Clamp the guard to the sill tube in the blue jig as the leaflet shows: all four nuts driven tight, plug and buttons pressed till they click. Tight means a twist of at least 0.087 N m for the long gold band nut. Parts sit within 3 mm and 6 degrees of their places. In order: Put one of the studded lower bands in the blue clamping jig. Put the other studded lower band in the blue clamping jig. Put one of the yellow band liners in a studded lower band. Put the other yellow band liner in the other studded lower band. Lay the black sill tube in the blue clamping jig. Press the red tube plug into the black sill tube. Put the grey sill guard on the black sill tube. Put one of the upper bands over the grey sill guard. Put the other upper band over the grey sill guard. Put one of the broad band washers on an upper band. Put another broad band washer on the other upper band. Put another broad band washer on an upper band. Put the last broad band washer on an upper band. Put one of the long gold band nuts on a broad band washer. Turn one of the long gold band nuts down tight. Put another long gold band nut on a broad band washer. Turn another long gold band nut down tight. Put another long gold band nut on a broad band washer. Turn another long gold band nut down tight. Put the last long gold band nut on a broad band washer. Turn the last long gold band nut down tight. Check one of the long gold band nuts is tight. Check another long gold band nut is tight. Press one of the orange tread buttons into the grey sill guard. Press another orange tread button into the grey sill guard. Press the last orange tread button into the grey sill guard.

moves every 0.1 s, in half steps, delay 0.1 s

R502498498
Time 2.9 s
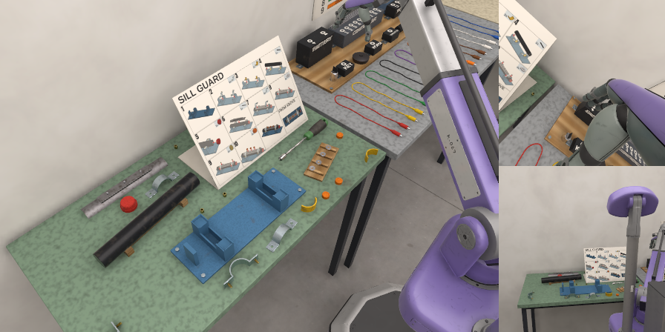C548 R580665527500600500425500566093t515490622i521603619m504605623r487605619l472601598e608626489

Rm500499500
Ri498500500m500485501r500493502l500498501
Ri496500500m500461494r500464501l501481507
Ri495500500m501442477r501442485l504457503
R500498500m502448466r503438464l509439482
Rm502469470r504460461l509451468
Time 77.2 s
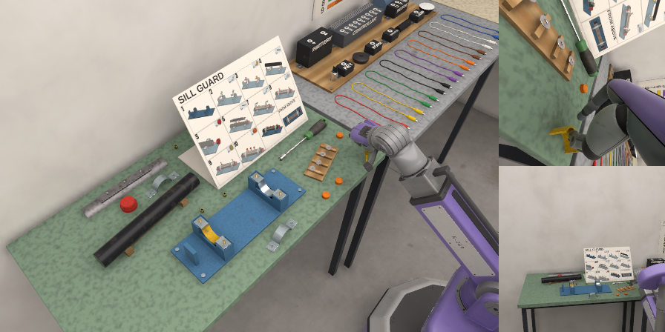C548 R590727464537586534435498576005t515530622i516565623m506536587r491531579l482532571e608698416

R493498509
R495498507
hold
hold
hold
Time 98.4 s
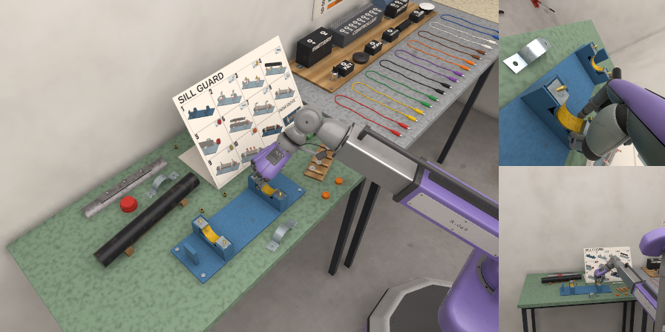C548 R510721424475595520433498426007t515528622i516567623m507533570r493529565l483531557e560681426

R504480499m500501510r499501506l499501506
R504472499m499502512l499501510
R502464502r500501503l500500506
R502460502m500501503r500501503
R502470502i499500500m500501503r499501503l500501502
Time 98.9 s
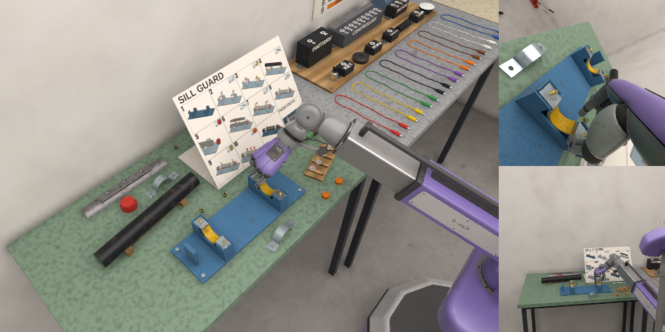C548 R510715424475595520433498426016t515522622i516573623m506535583r492530572l482531566e560675426

Rm500501503r499501503l500501502
Rr499501503l500501502
Rm500501502l500501502
Rr500500502
Rt500499500i500502500m500501502
Rt500492501i501510500m499505508l501500501
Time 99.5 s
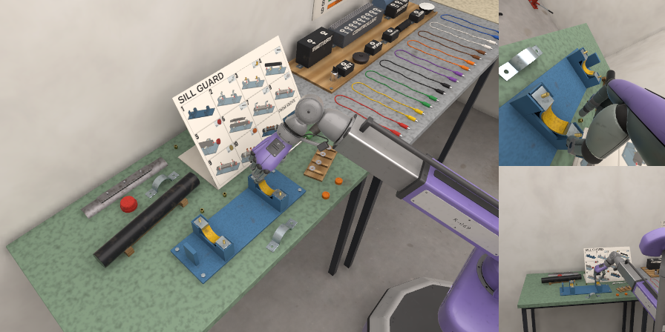C548 R510713424475595520433498426017t515522622i515573623m506536586r491532577l481533569e560674426

Rt500481502i502519499m498521527
Rt501477501i505525497m499551535
Rt501478499i507521496m499560527l500500501
Rt500484498i506513497m502542512
Ri504506498m502525500
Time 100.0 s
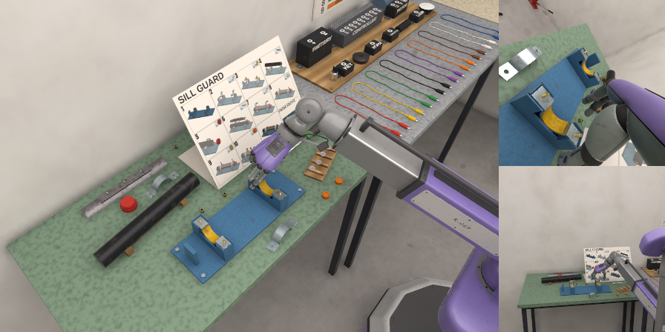C548 R510713424475595520433498426083t515497623i521600620m505589624r491532578l482533569e560674426

hold
hold
R495492495496514501500t500503500i501497501m500497500l501500501
R488488490494528499500t500507500i500493502m500492500
R483484485492536499500t500510500i500491503m500489500
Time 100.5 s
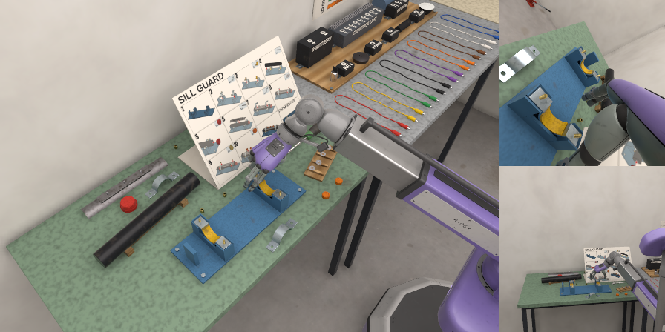C548 R509712423476595520429497430093t515492622i524602620m506603623r491532578l482533570e560674426

R483484485492538499500t500511500i500492502m500489500l500500501
R483484485492538499500t500504500i500493502m500495500
R484484487492538499500t500505500i500497501m500496500
R484484487492536501500i500497501
R484484487492536501500i500496501l501500500
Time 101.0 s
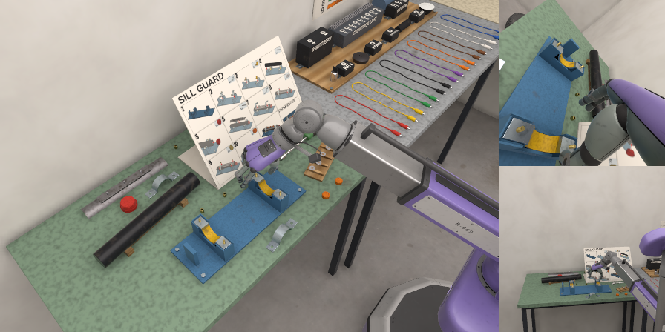C548 R505709419484597520410494456073t515503622i524592622m506591623r491532578l482532570e558671417

R484486487492536499500t500506500i500494501m500497500r500499496l501500497
R484486487490538500500t500501500i500499500m499500500r500499500l500500501
R484484487490538500500t500499500i500502500m500501500
R486484486492534499500m500501500r500500501l500500502
R490490491496522501500
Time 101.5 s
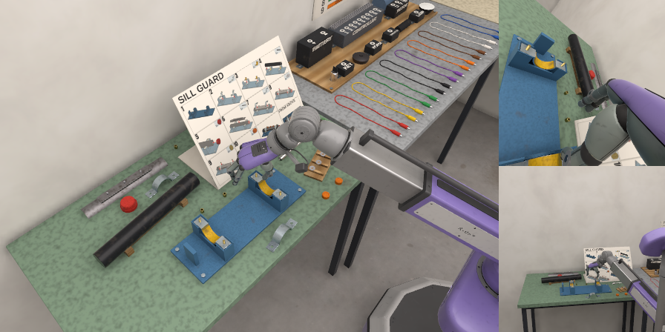C548 R500706416490598516401492487069t515506622i524589623m506590623r491531578l481532570e555669409

hold
hold
R502496500500500500500
hold
hold
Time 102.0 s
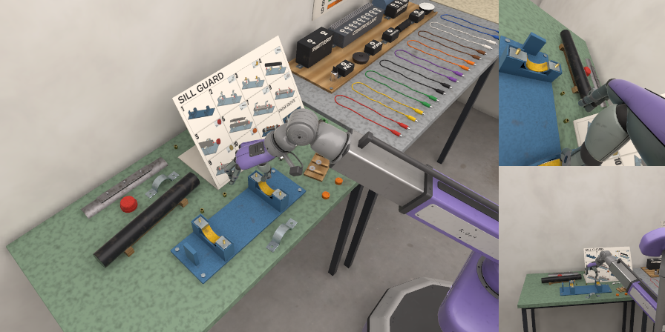C548 R499705415491598515401492494070t515505622i524590623m506590623r491531578l482532570e553668406

R502498502 B502502500
B508509500
B516520500
B525531500
B532539500
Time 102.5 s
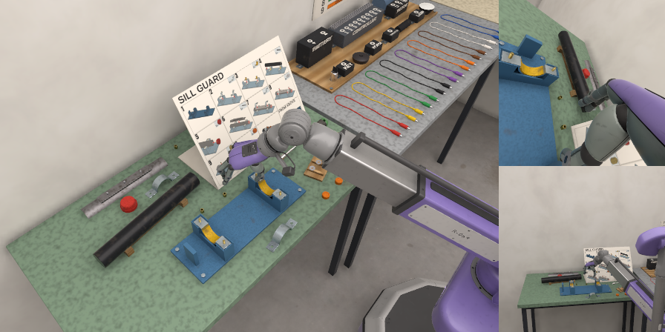C548 R493705414491598515401492493070t515505622i524590623m506590623r491531578l482532570e548668406

B537545500
B541549500
B542550500
B541550501
B538547501
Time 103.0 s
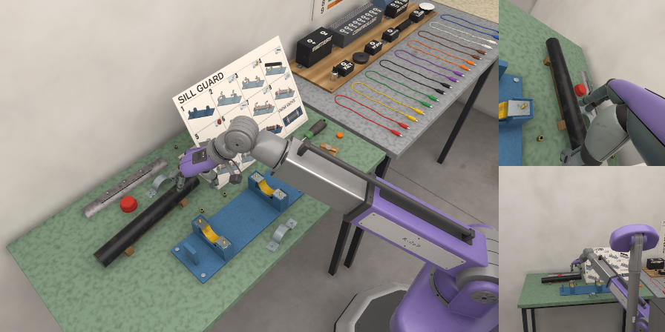C548 R462705409491598515401492493070t515505622i524590623m506590623r491531578l482532570e519668401

B532539500
B526531500
B518522500
B509511500
hold
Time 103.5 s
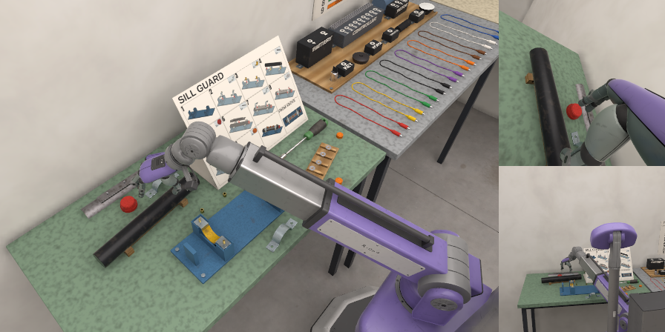C548 R440706406491598515401492493070t515505622i524590623m506590623r491531578l482532570e496668397

hold
hold
hold
hold
hold
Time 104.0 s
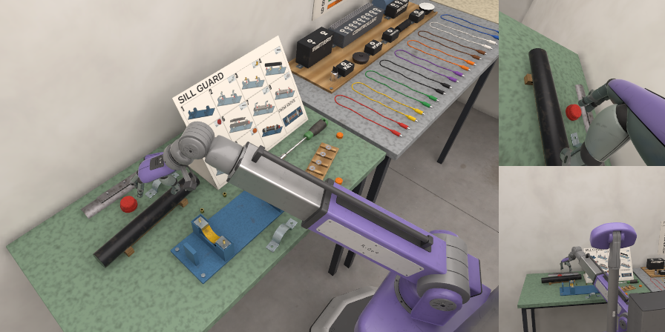C548 R440705406491598515401492493070t515505622i524590623m506590623r491531578l482532570e494668397

R495502497496514501500
R490508491494528499500
R486512486492536499500
R486510486492538499500
R486510488492538499500
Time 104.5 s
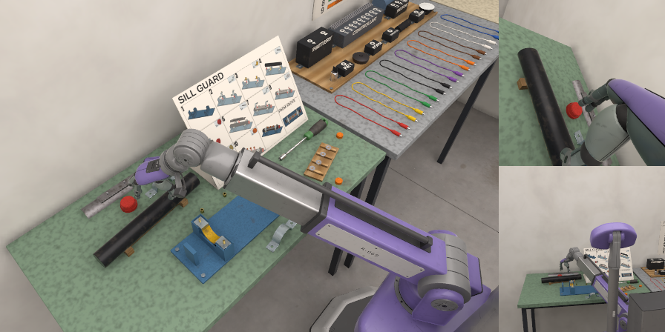C548 R438707404494599512401493511070t515505622i524590623m506590623r491531578l482532570e492669393

R486510488492538499500
R484512488492536499500
R484512487492536499500
R486512486491536497500
R486510488491538497500
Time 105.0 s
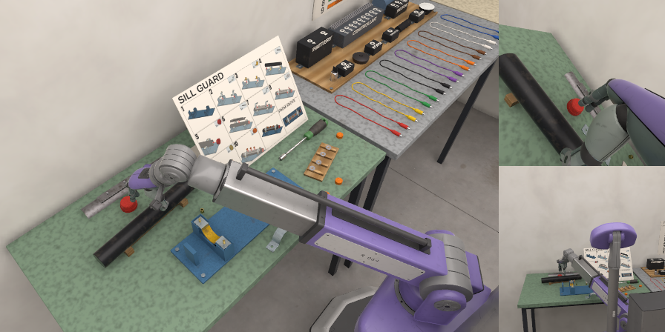C548 R434711401498600506409496542070t515505622i524590623m506590623r491531578l482532570e486671386

R486510488492536499500
R486510490492534499500
R493506493494522499500
R497500496498510500500
hold
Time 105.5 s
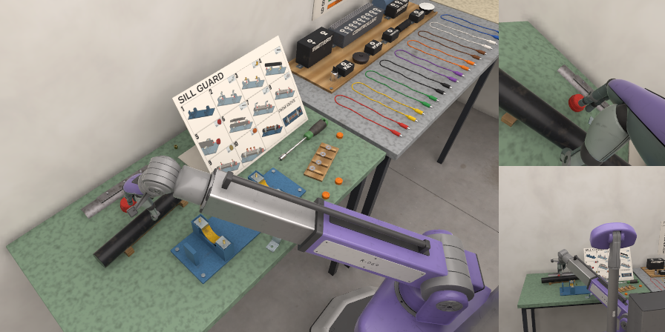C548 R431713398500600500423500564070t515505622i524590623m506590623r491531578l482532570e478672380

hold
hold
R505522503
R505544505
R505554503
R502546502498498500500
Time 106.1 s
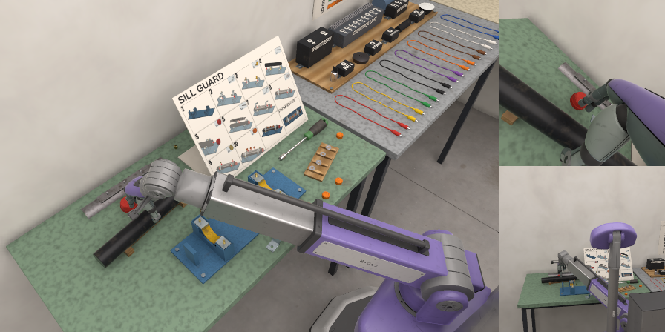C548 R431717398500600500423500564070t515505622i524590623m506590623r491531578l482532570e479675380

R502534500
R502524502
R502514500
hold
hold
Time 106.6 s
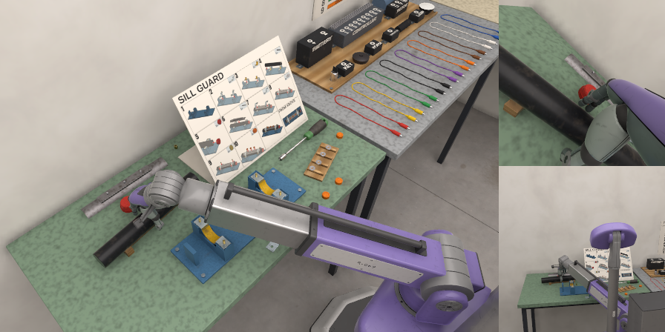C548 R431726398500600499422500563070t515505622i524590623m506590623r491531578l482532570e479683380

hold
hold
hold
R502496500
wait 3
Rt500504500i500497500m500497500
Rt500505500i500496500m500495500
Rt500505500i500495500m500495500
Ri500494500m500495500
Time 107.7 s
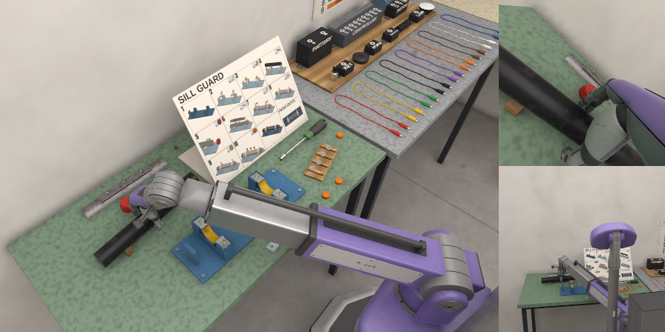C548 R431726398500600499422500563065t515508622i524588623m506588623r491531578l482532570e479683380

Rt500502500i500493500m500495500
Ri500493500m500495500
Rt500502500i500494500m500495500
Rt500503500i500494500m500495500
Rt500504500i500495500m500495500
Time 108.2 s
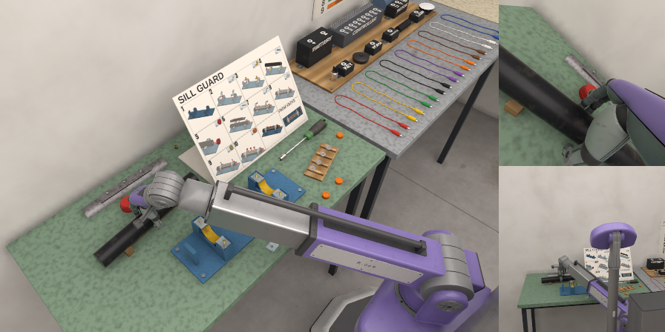C548 R431726398500600499422500563053t515511622i524578623m506580623r491531578l482532570e479683380

Rt500504500i500501500m500495500
Rt500504500m500495500
Rt500504500m500500499
Rt500504500
Rt500507499i500496500m500494499r500500499
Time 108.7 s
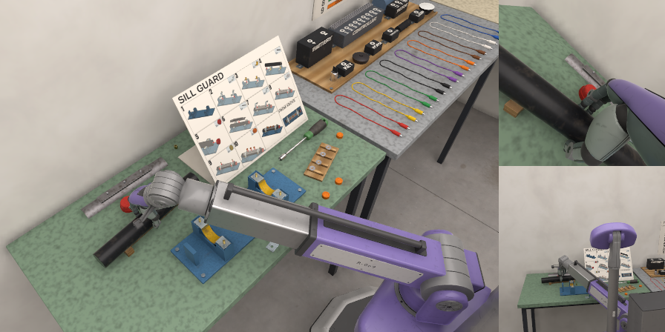C548 R431726398500600499422500563046t515516622i524578623m506577623r491531578l482532570e479683380

Rt501521495i499487499m500485497r500499496l501500497
Rt503535487i498480497m499477493l502499496
Rt504538485i498480496m499477492r500499496
Rt504540484i498479496m499475491r500499496l502500496
Rt504539484r500499496l502500496
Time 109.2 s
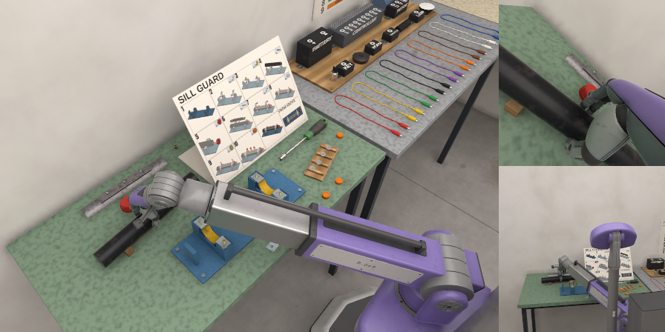C548 R431726398500600499422500563041t515519622i523575623m506575623r491530575l483531566e479683380

Rr500499496
Rr500499496l501499496
R502494502
R502478502r500499496l500500497
R506458501r500499496l500500498
R522432498500504500500
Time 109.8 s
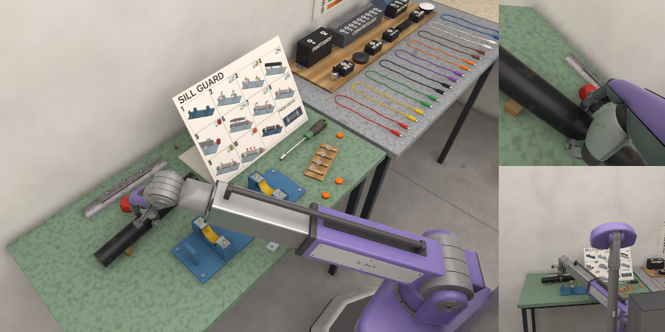C548 R431725398500600499422501563041t515518622i523575623m506575623r492528569l484530560e479682380

R546412494500508498500m500476491r500500496l500501498
R574418492500510498500
R596436492499512496500
R610454494497514494500
R615460495495514493500r500501498
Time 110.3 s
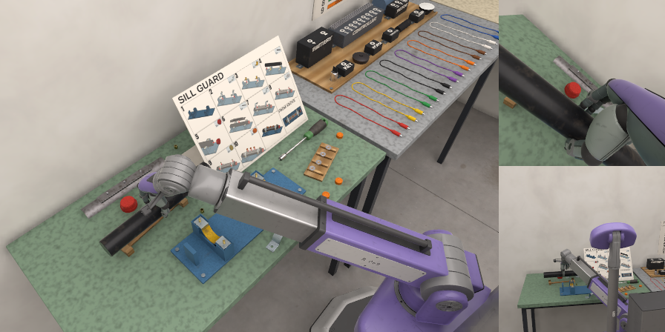C548 R443710397501600499426501568041t516518622i524575623m507575623r492528565l483531556e489669378

R615466499493510493500
R616472503490508491500
R617480507490504491500
R617488511489502494500
R610498514491500493500
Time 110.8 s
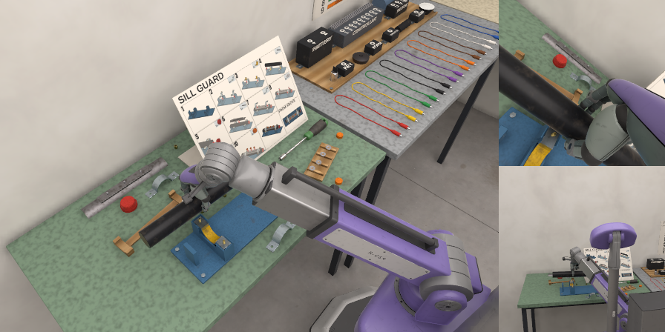C548 R470704397506600493432509573041t516518622i524575623m507575623r492529564l483531556e511664379

R596508515493498493500
R573516514497494492500
R553520514499492492500
R528510508499494494500
R513500504
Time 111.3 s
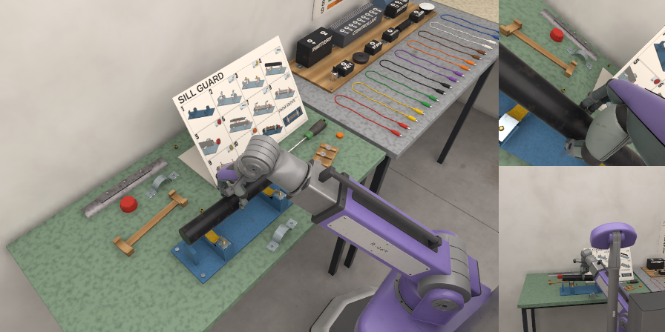C548 R491708400511599488431516571041t515518622i524575623m507575623r492529564l483531556e529667383

hold
hold
R503512504502500498500
R505532505
R505540503502500498500
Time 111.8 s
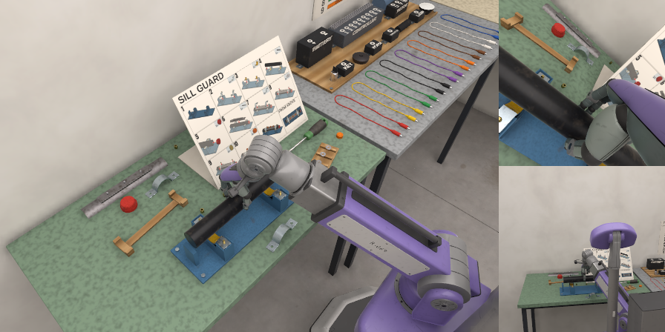C548 R493710400513598488430517570041t516518622i524575623m507575623r492529564l483531556e529669384

R502532500
R500522498
R500516498
hold
hold
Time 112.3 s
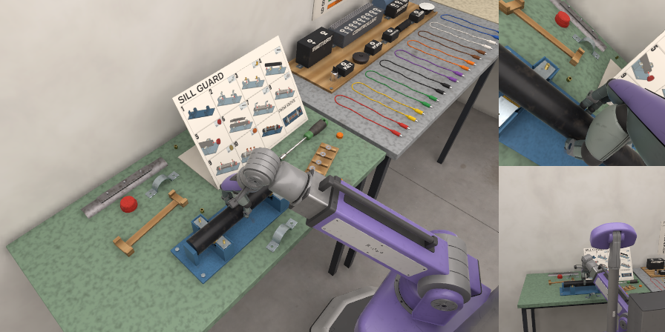C548 R493719400514598489431518570041t516518622i524575623m507575623r492529564l483531556e529676383

hold
R502500502t503531490i499485497m498481494
Rt501511498i500495500m499494499
Rt500499500i500501500m500501500r500500499
Rr500501500
Ri500501500m501501500r499500500
R504496499t500500499i500501500m500501500r500500499
R502492500t500498500i500503500m500503500r500500501l500500501
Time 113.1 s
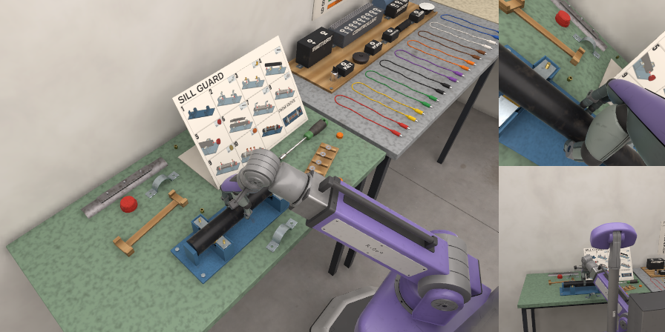C548 R493719400514598489431518570046t515516622i524577623m507577624r492529565l483532556e529677383

R502488502t500494499i499506499m500506499r500500503l500499504
R502480502t500493500i499509500m500509499r500501507l500500508
R502470502t500493500i500510500m499509500l500500506
R502452500t499493500i500509500m499509500r499501506l500501508
R502442500m499504500r499502504l499501505
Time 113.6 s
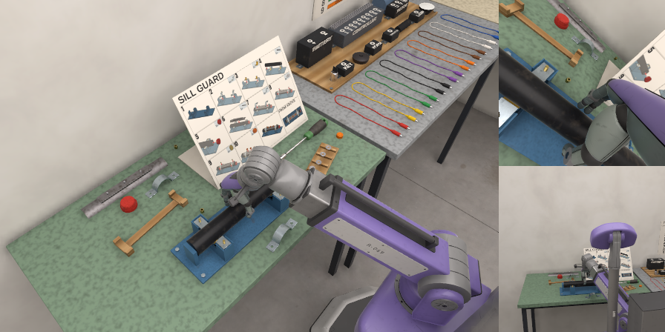C548 R493716400514598489431518570062t515509622i524587623m507586623r492530571l483531562e529674383

R502458502i500501500r499501503
R502480502t500499500r500501503l500501502
Rl500501502
Rr500500502
Rl500500503
hold
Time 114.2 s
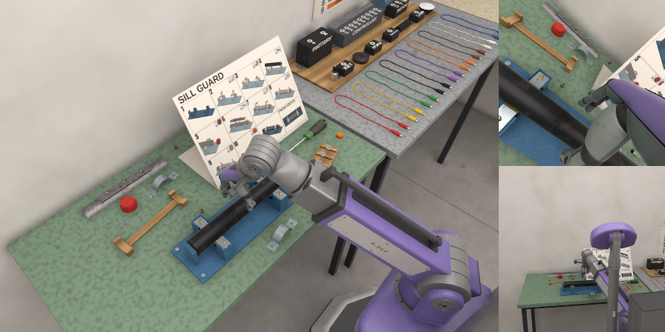C548 R493708400514598489431518570070t515505622i524590623m506590623r491531578l482533569e529667383

hold
R500500502
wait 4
Rt500499500i499502499m500496499
Rt500494500i496506498m499483497
Rt500489500i494511497m499458481
